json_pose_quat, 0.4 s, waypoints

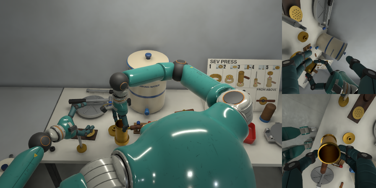R 361 34 172, 1 0 -100, 100 -7 1, 47, tips 0 -33 145, 12 31 146, -12 31 147. L 430 162 223, 48 -83 -29, 46 -5 89, 88, tips 0 53 146, 12 -52 147, -12 -52 147. Base. Camera -262 311 906, 66 -40 -64, -51 -86 1
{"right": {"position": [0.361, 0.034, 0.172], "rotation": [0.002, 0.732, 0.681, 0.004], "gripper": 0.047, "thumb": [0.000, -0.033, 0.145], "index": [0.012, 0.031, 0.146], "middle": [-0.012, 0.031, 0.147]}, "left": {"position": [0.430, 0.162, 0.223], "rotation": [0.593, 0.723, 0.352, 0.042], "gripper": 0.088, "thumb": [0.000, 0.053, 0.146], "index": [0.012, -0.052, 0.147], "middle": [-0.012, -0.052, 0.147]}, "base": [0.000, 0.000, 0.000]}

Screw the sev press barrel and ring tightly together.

{"right": {"position": [0.357, 0.030, 0.190], "rotation": [0.004, 0.443, 0.897, 0.000], "gripper": 0.032, "thumb": [0.000, 0.000, 0.132], "index": [0.012, 0.005, 0.138], "middle": [-0.012, 0.004, 0.139]}, "left": {"position": [0.395, 0.140, 0.198], "rotation": [0.701, 0.670, 0.150, 0.194]}}
